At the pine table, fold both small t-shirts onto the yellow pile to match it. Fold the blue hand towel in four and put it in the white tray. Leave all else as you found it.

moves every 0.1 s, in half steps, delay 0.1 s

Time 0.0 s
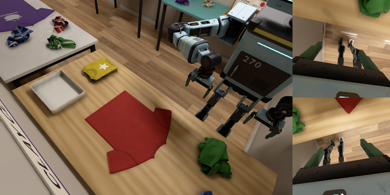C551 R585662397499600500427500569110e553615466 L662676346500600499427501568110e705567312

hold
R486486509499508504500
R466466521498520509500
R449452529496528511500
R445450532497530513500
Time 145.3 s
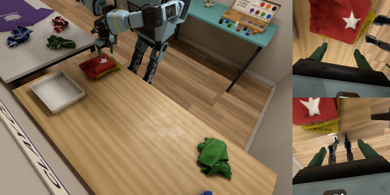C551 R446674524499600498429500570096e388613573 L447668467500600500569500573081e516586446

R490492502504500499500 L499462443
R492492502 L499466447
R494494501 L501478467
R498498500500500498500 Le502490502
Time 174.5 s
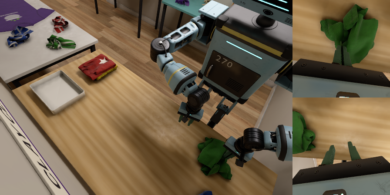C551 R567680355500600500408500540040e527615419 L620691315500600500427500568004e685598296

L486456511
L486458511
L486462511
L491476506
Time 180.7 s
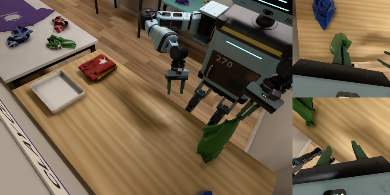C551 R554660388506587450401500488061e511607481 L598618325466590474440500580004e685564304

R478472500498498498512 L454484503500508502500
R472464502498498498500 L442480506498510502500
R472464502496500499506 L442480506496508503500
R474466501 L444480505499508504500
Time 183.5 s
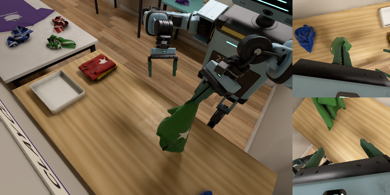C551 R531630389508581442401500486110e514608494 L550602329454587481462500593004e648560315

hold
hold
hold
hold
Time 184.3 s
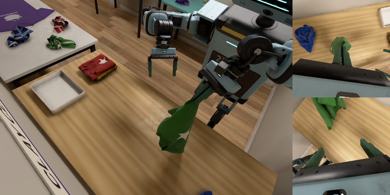C551 R531630389508581442401500486110e514608494 L550602329454587481462500593004e648560315

hold
hold
hold
hold
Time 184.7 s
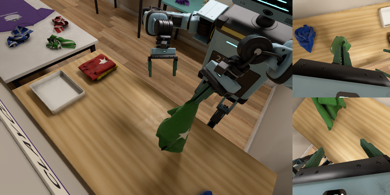C551 R531630389508581442401500486110e514608494 L550602329454587481462500593004e648560315

hold
hold
hold
hold
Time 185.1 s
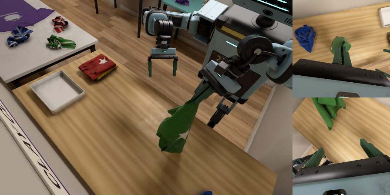C551 R531630389508581442401500486110e514608494 L550602329454587481462500593004e648560315

hold
hold
hold
hold
hold
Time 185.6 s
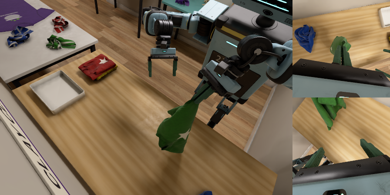C551 R531630389508581442401500486110e514608494 L550602329454587481462500593004e648560315

hold
hold
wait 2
R514502491496498499493 L502500502500514500500
R529506482494500499486 L505500505500528500500
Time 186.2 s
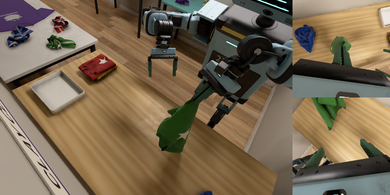C551 R532630388509580441401500486107e514608493 L550602330453587483466500594004e649561314

R536508478494502499500 L509500504500534502500
R536506478494502499492 L509498506500534502500
R536506478492504500500 L507498507500532500500
R535506481492504500493 L506498507500532500500e512512489
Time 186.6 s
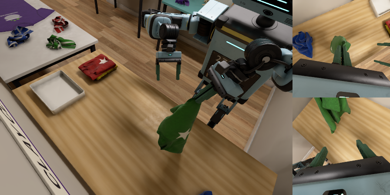C551 R539632383508577437401500488088e513611489 L552601331450586495490500599004e652565310

R535506481492504500500 L507500507500532500500
R534506479494504499493 L509498506500532500500
R536508478494504499500 L509504504500532500500
R534504479492502500492 L509500504500532502500
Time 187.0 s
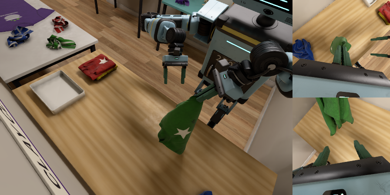C551 R547633379506574433400500491074e512614483 L554602332450587507514500599004e654569308

R535504481492502500500 L509500506500532500500
R535506481494504499493 L509498506500532500500
R535508481494504499500 L509498506500532500500
R535508481494504499493 L509498504500532500500e501510496
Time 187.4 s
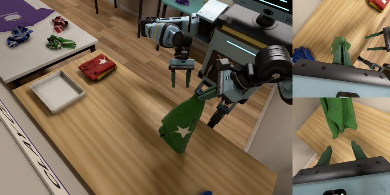C551 R554635375505570429400500493059e512618476 L556601333453587518537500593004e654573306

R535506481492504500500 L509500506500534500500
R534504479491504498492 L511500506500534500500
R534504479492502500500 L511498506500532502500
R533506481494502499500 L509500504500530502500
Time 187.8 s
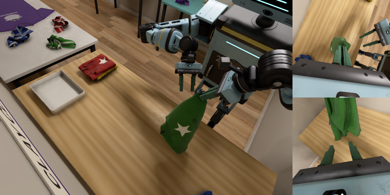C551 R562636370503565424400500496044e513623468 L558601335459586529558500581004e654575305

R520504488 L505500503500518500500
R507502494
R500500500
hold
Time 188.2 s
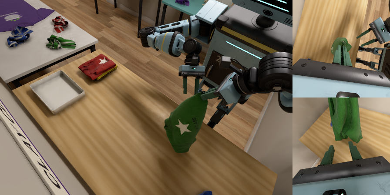C551 R565636368503564424400500496044e513625465 L559602335462586532564500577004e653577305

L502500500500502500500
hold
hold
hold
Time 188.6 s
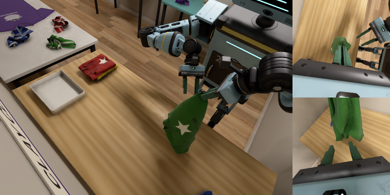C551 R564636368503564424400500496044e513625465 L559602335462586533565500576004e653577305

hold
hold
hold
hold
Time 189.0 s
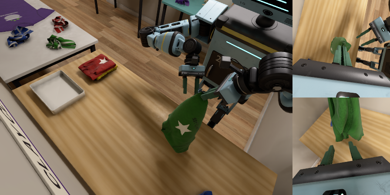C551 R564636369503564424400500496044e513625465 L559602335462586533565500576004e653577305

hold
hold
hold
hold
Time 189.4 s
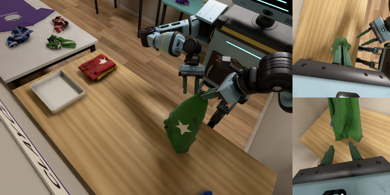C551 R564636369503564424400500496044e513625465 L559602335462586533565500576004e653577305

hold
hold
hold
hold
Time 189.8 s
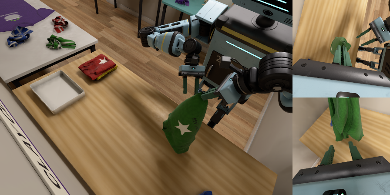C551 R564636369503564424400500496044e513625465 L559602335462586533565500576004e653577305

hold
hold
hold
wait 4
R501496484500502500503
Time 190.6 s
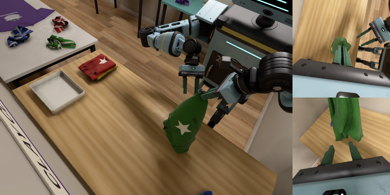C551 R564636369503564424400500496044e513625465 L559602335462586533565500576004e653577305

R500492467500502500504
R500490459500500500500
R500492461
R500498467
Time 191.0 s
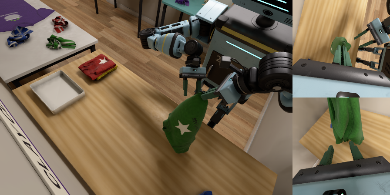C551 R564635362503564424400500497048e514624457 L559602335462587533565500576004e653577305

R501506473
R501512475
R501512475
R501512475
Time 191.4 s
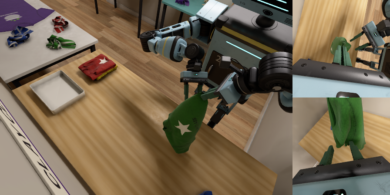C551 R564636356503564424400500497048e515626452 L559602335462587533565500576004e653577305

R501512477
R501512477
R501510475
R501510475
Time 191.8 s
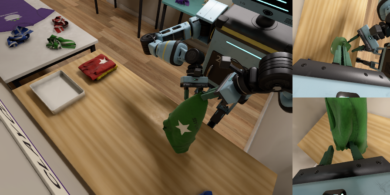C551 R565639351503564424400500497048e517627448 L559602335462587533565500576004e653577305

R500510478
R502508487
hold
hold
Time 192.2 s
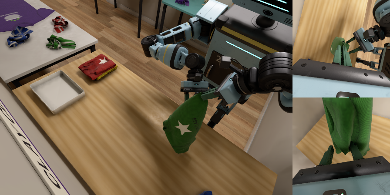C551 R565641347503564424400500497048e518628446 L559602335462586533565500576004e653577305

R500498500500500500460
R500500500500500500460
R500500500500500500460
hold
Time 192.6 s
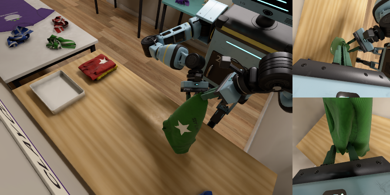C551 R565640347503564424400500497019e518628446 L559602335462586533565500576004e653577305

hold
hold
hold
hold
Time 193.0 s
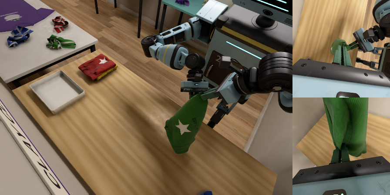C551 R565640347503564424400500497004e518628446 L559602335462586533565500576004e653577305

hold
hold
hold
hold
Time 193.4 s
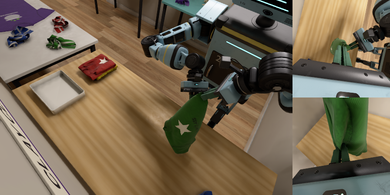C551 R565640347503564424400500497004e518628446 L559602335462586533565500576004e653577305

hold
hold
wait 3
B500499500
B500496500
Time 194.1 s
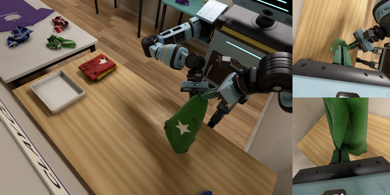C551 R565640347503564424400500497004e517628446 L559602335462586533565500576004e653577305

L498500500 B500492500
B500486501
B500480501
B500476501
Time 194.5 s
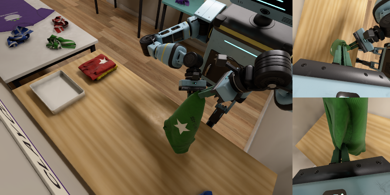C551 R561640350503565424400500497004e513628450 L555602338462586533565500576004e649577309

B500472501
B500469502
R498500500 B500466502
B501464501
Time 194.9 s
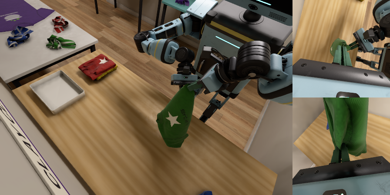C551 R552640359503564424400500496004e504628458 L546602347462586532564500577004e640577318

B501463501
B500464502
B500464502
B500465502
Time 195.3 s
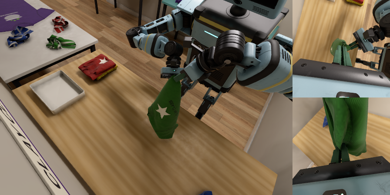C551 R541640370503564424400500496004e492628469 L535602358462587532564500577004e629577329

B500467501
B500471501
B500475501
B500479501
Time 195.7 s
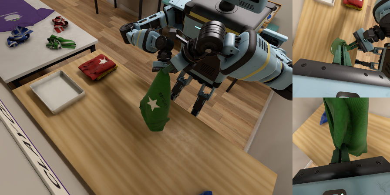C551 R531640379504564424400500495004e483628477 L525602367462587532564500577004e620577338

B500483501
B500488501
B500494500
hold
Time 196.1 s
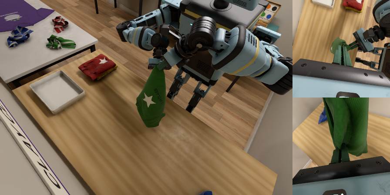C551 R527640382504564424400500495004e479628481 L522602370461587532563500577004e616577342

hold
hold
hold
hold
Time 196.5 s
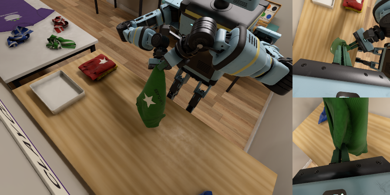C551 R528640382504564424400500495004e479628481 L522602370461586532564500577004e616577342

hold
hold
hold
hold
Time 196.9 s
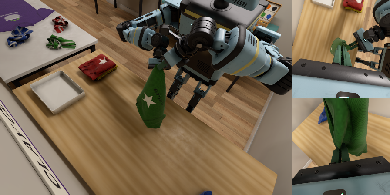C551 R528640382504564424400500495004e479628481 L522602370461586532564500577004e616577342

hold
hold
hold
R495488505502500500500 L504512497
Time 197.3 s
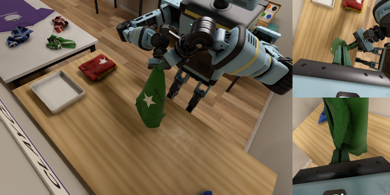C551 R528640382504564424400500495004e479628481 L522602370461586532564500577004e616577342

R488474511506502501500 L505526495
R486468513508502500500 L505532495
R486470513508500500500 L505530495
R484470513508500500500 L505530495
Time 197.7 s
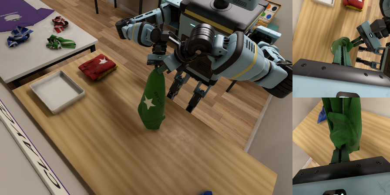C551 R525635384503568427400500496004e477623481 L523607369461586532564500577004e618580340

R486470513506500501500 L505530495500500500540
R493482507504500501500 L504520497500500500540
L502506498500500500539
R500500500
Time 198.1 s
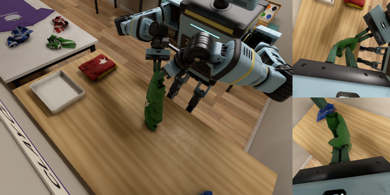C551 R523630386503571429400500496004e476619481 L524612368461586532564500577041e619582339

hold
hold
R498496500500502500500 L504498499500500500514
R493480504504506499500 L522490487500496502500
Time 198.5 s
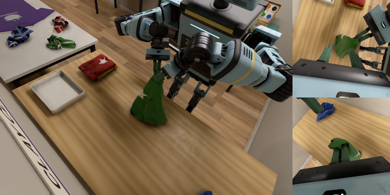C551 R523630386502571429400500497004e476619481 L524612368461586532564500577064e619582339

R487462505506508499500 L540482476503494504516e548496486
R485452505508510500500 L551476469503494504500e558492486
R485454507508512500500 L553476469503494504516
R483452508508512500500 L551476469503492504500
